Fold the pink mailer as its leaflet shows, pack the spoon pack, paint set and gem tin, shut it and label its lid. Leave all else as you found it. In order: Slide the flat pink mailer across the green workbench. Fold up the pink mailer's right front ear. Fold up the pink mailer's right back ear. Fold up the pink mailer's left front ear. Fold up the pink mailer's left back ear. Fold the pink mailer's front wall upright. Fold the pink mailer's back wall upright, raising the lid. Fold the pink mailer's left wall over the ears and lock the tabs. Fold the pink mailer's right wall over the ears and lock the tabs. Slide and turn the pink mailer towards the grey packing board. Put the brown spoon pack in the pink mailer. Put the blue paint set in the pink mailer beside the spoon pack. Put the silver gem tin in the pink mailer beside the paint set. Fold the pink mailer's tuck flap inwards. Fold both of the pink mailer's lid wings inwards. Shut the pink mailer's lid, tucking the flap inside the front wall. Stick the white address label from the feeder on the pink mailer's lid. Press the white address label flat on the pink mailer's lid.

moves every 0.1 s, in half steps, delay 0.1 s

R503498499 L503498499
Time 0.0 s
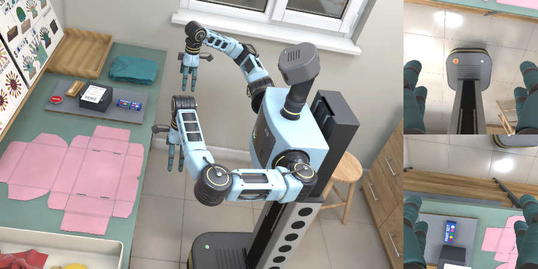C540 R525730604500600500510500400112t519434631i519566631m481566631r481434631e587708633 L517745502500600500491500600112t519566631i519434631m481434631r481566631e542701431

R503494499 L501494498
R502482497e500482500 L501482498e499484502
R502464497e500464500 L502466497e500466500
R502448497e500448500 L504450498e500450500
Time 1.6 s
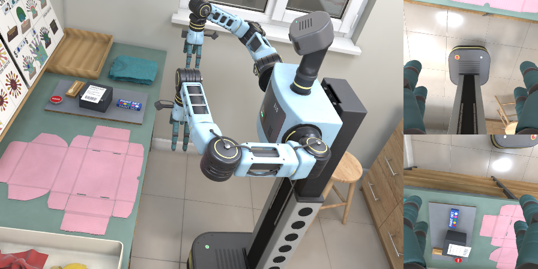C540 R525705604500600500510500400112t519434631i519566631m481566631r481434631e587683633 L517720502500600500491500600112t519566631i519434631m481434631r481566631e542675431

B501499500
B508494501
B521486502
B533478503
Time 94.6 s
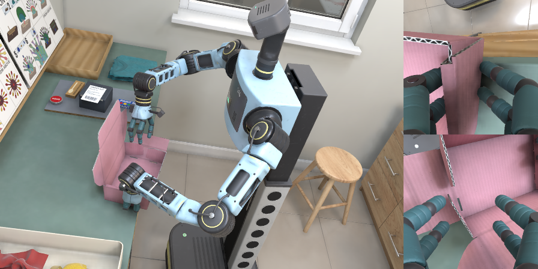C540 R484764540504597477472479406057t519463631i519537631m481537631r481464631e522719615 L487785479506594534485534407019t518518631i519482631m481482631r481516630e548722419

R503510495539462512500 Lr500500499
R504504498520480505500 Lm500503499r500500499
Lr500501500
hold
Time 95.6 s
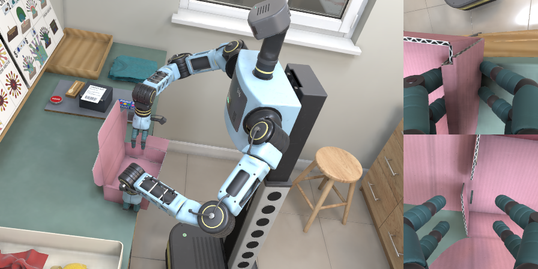C540 R484766540500600500494500400057t519463631i519537631m481537631r481464631e517718609 L487785479506594534485534407019t518518631i519482630m481482631r481517631e548722419

hold
hold
R521514501500510500500t500505500i500495500m500495500r500505500
R537528501500518500500t500511500i500489500m500489500r500511500
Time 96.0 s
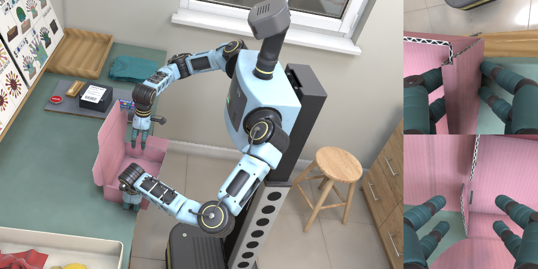C540 R485766540500600500493500400055t519464631i519536631m481536631r481464631e517719609 L487785479506594534485534407019t518518631i519482630m481482631r481517631e548722419

R540540503500520500500t500512500i500488500m500488500r500512500 Lt500498499r500499499
R531544502500514500500i500492500m500492500r500508500
R518548501500508500500t500508498i500486496m500486496r500514496
R509548501t500503500i500496500m500495500r500504500 Lt500499500
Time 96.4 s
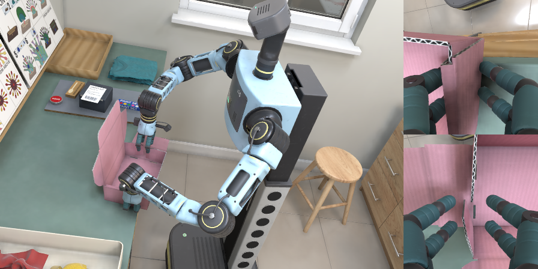C540 R491775540500600500483500402026t519478630i519521630m481521630r481480630e521722610 L488785479506594534485534407019t518517630i519482630m481482631r481517630e548722419

R503546499t500510497i500483495m500484495r500516495 Lm500503499
R503544499t500499501i500501501m500501501r500498501
R503530499t500498501i500504501m500504501
hold
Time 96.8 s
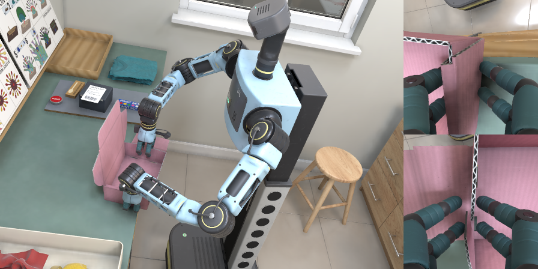C540 R491782540500600500483500402024t519479631i519519630m481519630r481481630e523724609 L487785479506594534485534407019t518517631i519482630m481483630r481517630e548722419

hold
Rt500504501i500496501m500497501r500503501
Ri500496501
Rt500505500i500495500m500496500 Lr500500501
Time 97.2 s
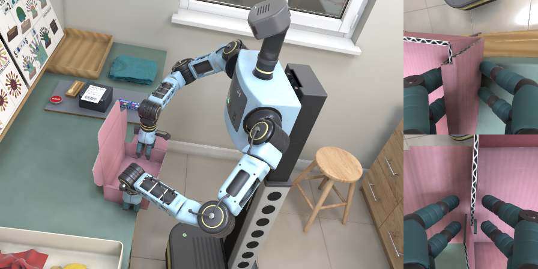C540 R491783540500600500483500402020t519482632i519518631m481518631r481482631e523724609 L487785479506594534485534407019t518517631i519482630m481483630r481517630e548722419

Rt500506500i500494500m500495500r500505500
Rt500506500i500494500m500495500r500505500
Rt500506500i500495500m500495500r500505500
Rt500506500i500494500m500495500r500505500
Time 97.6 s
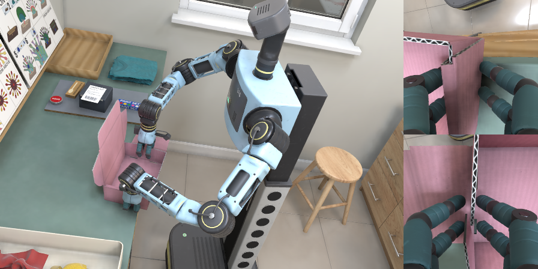C540 R491782540500600500483500402008t519488631i519512631m481514631r481486631e523724609 L487785479506594534485534407019t518517631i519482630m481483630r481517631e548722419

Rt500506500i500494500m500495500r500505500
Rt500506500i500494500m500495500r500505500 Lr500499500
Rt500501500i500499500m500495500r500505500 Lr500499499
Rm500495500r500505500
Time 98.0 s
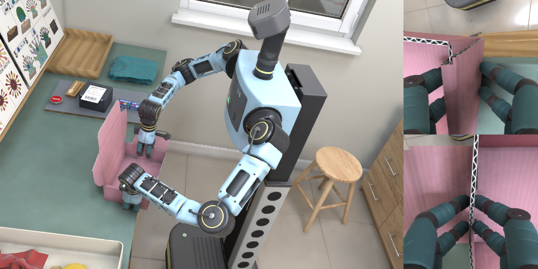C540 R491782540500600500483500402001t519492632i519509632m481508631r481492632e523724609 L487785479506594534485534407019t518517631i519482630m481483630r481517631e548722419

Rt500509496i500488495m500491496r500509496
Rt500521489i500470482m500474484r500526484
Rt500530480i500459467m500462469r500539468 Lm500504499
R500500500t500531477i500456461m500460464r500541463
R500504500r500540464
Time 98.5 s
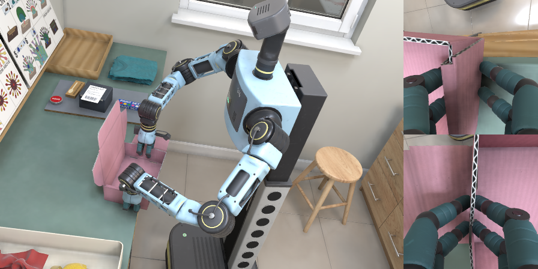C540 R491783540500600500483500402000t519495631i519507631m481506630r481494631e523724609 L487785479506594534485534407019t518517631i519482630m481483630r481517630e548722419

R501510498 Lm500503499
R501514498t500529479i500457462m500461465
R501520498
hold
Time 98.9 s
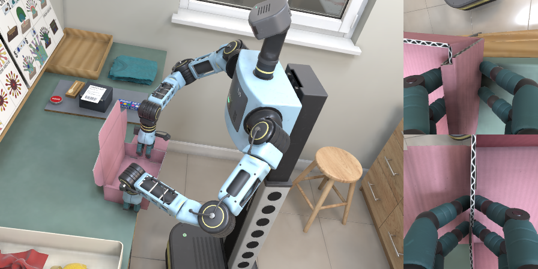C540 R491783539500600500483500402000t518495630i519507631m481506630r481494630e523725609 L488785479505594534485534407019t518517631i519482630m481483630r481517630e548722419

R502518501
hold
hold
R502520501t501526482i500461469m500465472r500536471 Lm500502499
R502524501t501523485i500465474m500468477r500532476
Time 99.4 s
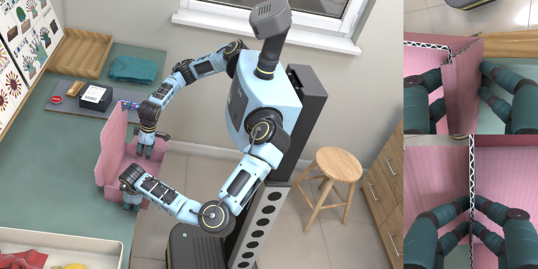C540 R491783539500600500482500402000t518495630i519507631m481506630r481494630e523725609 L488785479505594534485534407019t518517631i519482630m481483630r481517630e548722419

R503528502t501521487i500467477m500471480r500529479
R502532504t501520489i500469480m500473482r500527482
R502532504t501519490i500471482m500475484r500526484
R503530502t501518490i500472483m500476485r500525485
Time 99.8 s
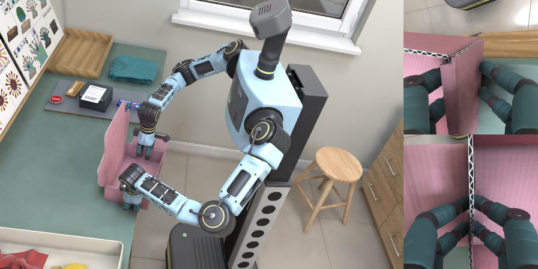C540 R491785539500600500482500402000t518495630i519507631m481506630r481493630e523725608 L488785479506594534485534407019t519517631i519482630m481483630r481517630e548722419

R502524504t501517491i500473484m500477486
Rm500478486r500524486
Ri500474485m500478487r500523487
Rt501516492
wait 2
R502516504t501523486i500464475m500469478r500532477 L498498499500502500500t500496499i500506499m500506499r500495499
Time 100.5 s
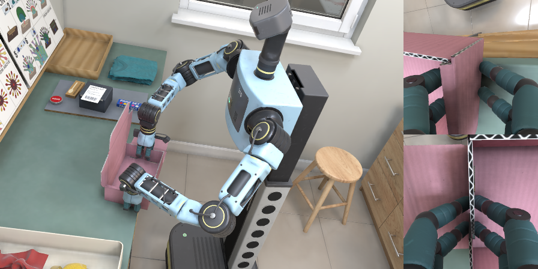C540 R491786539500600499483499402000t518495630i519508631m481506630r481493630e523725608 L488785479505594534485534407019t518517631i519482630m481483630r481517630e548722419

R502512504t501529479i500457463m500462467r500540466 L497496493500504500500t500485494i500522491m500522491r500478491
Ri500457462m500461466r500540465 Lt500475487i500536478m500536478r500464478
R502512501t501529479 L499498497500502500500t500473483i500537472m500537472r500462471
Lt500477486i500535473r500465473
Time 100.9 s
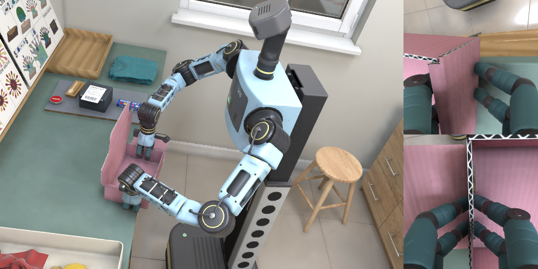C540 R491785539500600500482500402000t518496630i519508631m481506630r481494630e523725608 L487785478506594534483534408004t519509628i519489629m481490629r481509628e548722419

Lt500479487r500466474
L500498500
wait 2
L502500501485500502500
L501502503469502505500
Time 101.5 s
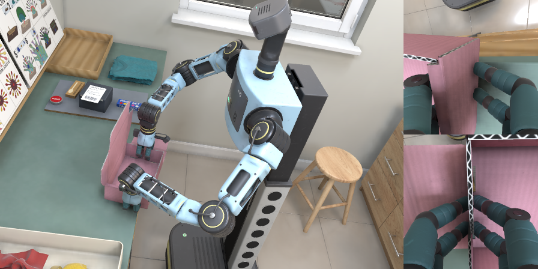C540 R491785539500600500482500402000t518496630i519508631m481506630r481494630e523725608 L488785478505596528483529406003t519509627i519490628m481490628r481509628e547721419

L501502505461502507500
L501504505458500508500
L501504505458500508500
L501504505458500508500i500533476m500533475r500465473
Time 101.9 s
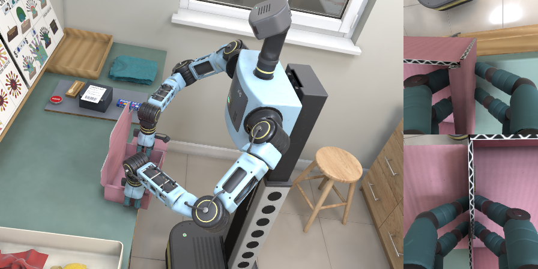C540 R491785539500600500482500402000t518496630i519508631m481506630r481494630e523725608 L488786479501600503482503402002t519510628i519492627m481492627r481510629e542722423

L501502503471500506500
Lt500477486i500531478m500531477r500464472
hold
hold
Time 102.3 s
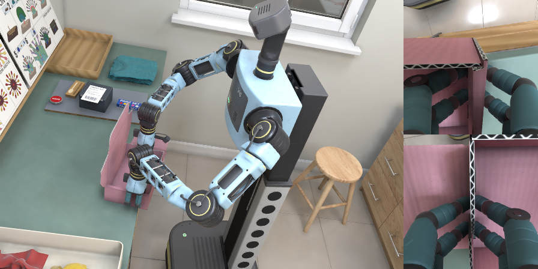C540 R491785539500600500482500402000t518496630i519508631m481506630r481494630e523725608 L488786479498600493482493402002t519511628i519492626m481493626r481511629e540722426

L499500497508500498500
L499500497515500498500i500530480m500530479r500463471
L500498496521500496500
L500498496524500496500
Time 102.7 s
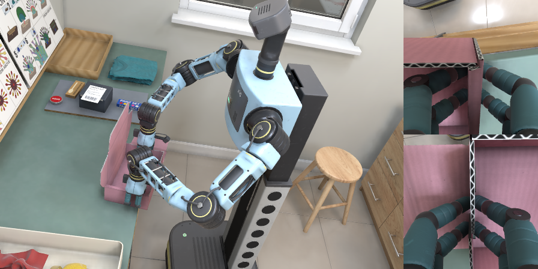C540 R491785539500600500482500402000t518496630i519508631m481506630r481494630e523725608 L488786479500600501482501402002t519510628i519492626m481492626r481511629e541722425

L500498496524500496500
L500500496524500496500
L498498496524502496500
R503510502t501523485i500464474m500468476r500533476 L499500497526500495500i500532477m500532477r500464470
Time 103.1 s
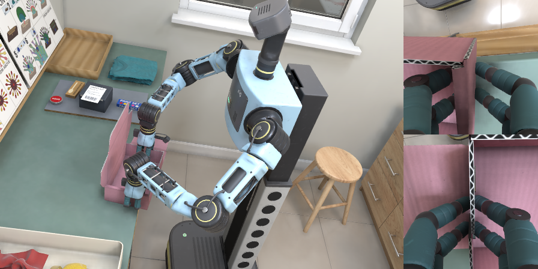C540 R491785539500600500482500402000t518496630i519508631m481506630r481494630e523725608 L488786478503599515482515403003t519510628i519491628m481491627r481510629e544722422

R502504504t500508496i500486494m500488494r500513494 L499500497534500495500
R502500504t500499500i500501500m500501500r500499500 L500500496536500494500
R502498504t500497500i500503500m500503500r500497500 L501498498523500497500t500479487m500534475r500465472
R503492502t500500499i500500499m500500499r500500499 L500498500504500500500t500479488i500534475m500535474
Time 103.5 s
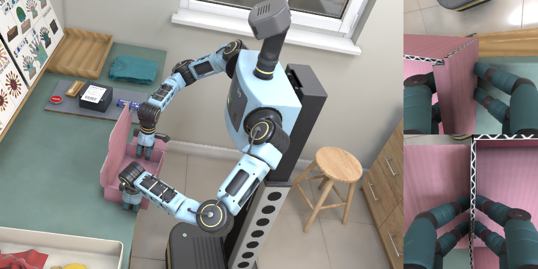C540 R491785539500600500482500402001t518493630i519510632m481508630r481491631e523725609 L487786478506595532483533407003t519509627i519490628m481490628r481509628e547722419

R503460502t500499499i500501499m500501499r500499499
R502422504t500490500i500509499m500509500r500491500e482474510
R502392504t501482501i500515500m500517501r500483501
R502382497497500501500t501493501i500505500m500507501r500494501
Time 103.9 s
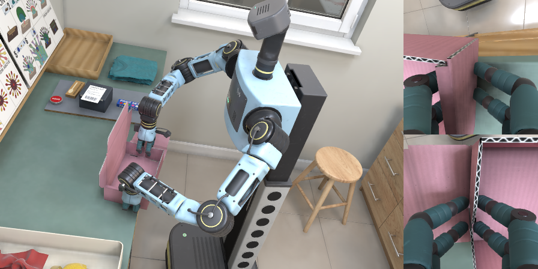C540 R491771540500600500483499402023t518481631i519520631m481519630r481481631e521722610 L487786478506595531483531406003t518509627i519490628m481490628r481509628e547722419

R500392472476504504500i500499500m500500501r500500501
R495412443452508511500t500504500r500504500
R487446417429514518500
R477474398417520522500
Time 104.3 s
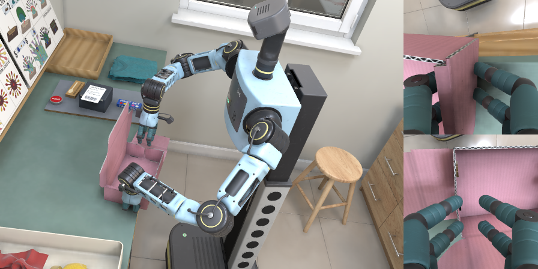C540 R489757528491595470478469408017t518484631i519517631m481516631r481483631e521720613 L487786478506595531483531406003t518509627i519490628m481490628r481509628e547722419

R471492389410524525500
R465500383412524526500
R458510379430522523500 Lt500480488i500534474m500536472
R450518374449520519500 L503498499
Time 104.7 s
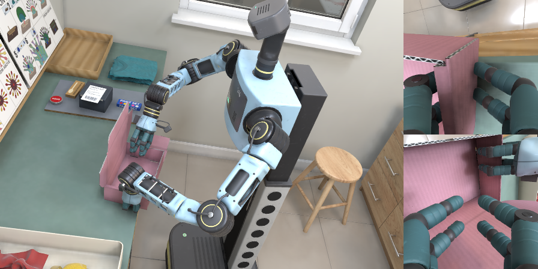C540 R483757509475572435474430433016t518484631i519516631m481516631r481484631e531730612 L487786478506595531483531406003t518509627i519490628m481490628r481509628e547722419

R443524370462518517500
R444528371469518516500
R452524390476516513500
R464518413479514511500
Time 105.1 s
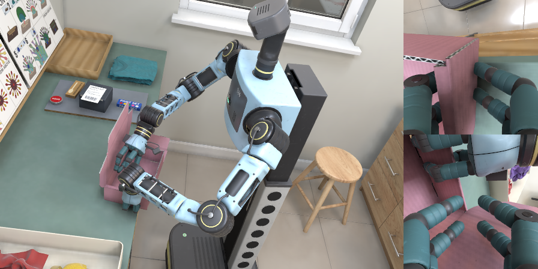C540 R472762486462555426475417451016t518484631i519516631m481516631r481484631e531738594 L487786478506595531483531406003t518509627i519490628m481490628r481509628e547722419

R480510448
hold
hold
hold
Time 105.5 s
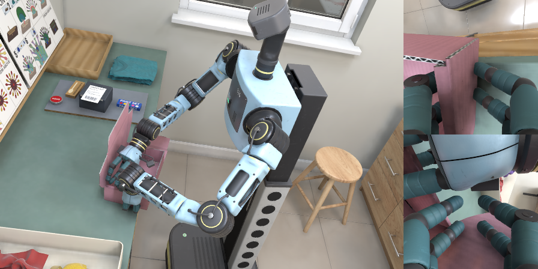C540 R469763480458550424475414456016t518484631i519516631m481516631r481484631e532739587 L487786478506595531483531406003t518509627i519490628m481490628r481509628e547722419

hold
hold
hold
R499498502 Lt500480489
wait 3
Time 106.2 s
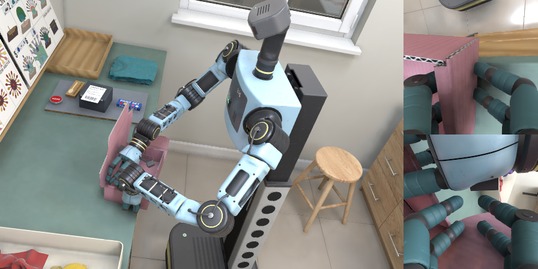C540 R468763480458550424475413456016t518484631i519516631m481516631r481484631e531739587 L487786478506595531483531406003t518509627i519490628m481490628r481509628e547722419

R502514501
R503528499
R502538501
R502534504
